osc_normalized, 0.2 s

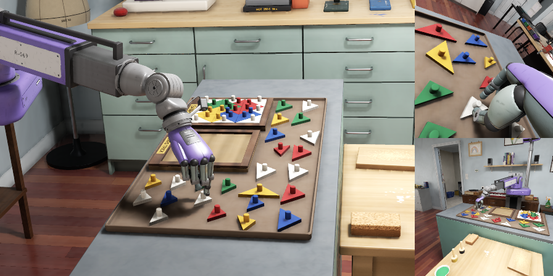R 603 -419 39, 0 0 -100, 51 -86 0, 5, tips 15 31 122, 15 66 123, 7 36 87, -9 31 78, -18 32 71. Base. Camera 630 -1771 688, -1 93 -37, 100 -2 -6

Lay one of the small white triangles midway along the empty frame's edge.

[0.004, -0.001, -0.034, 0.000, 0.000, 0.000, 0.99, 0.001, 0.012, 0.000, 0.000, 0.000, 0.000, 0.000, 0.000, 0.000, 0.000, 0.000, 0.000, 0.000, 0.000, 0.000, 0.000, 0.000, 0.000]
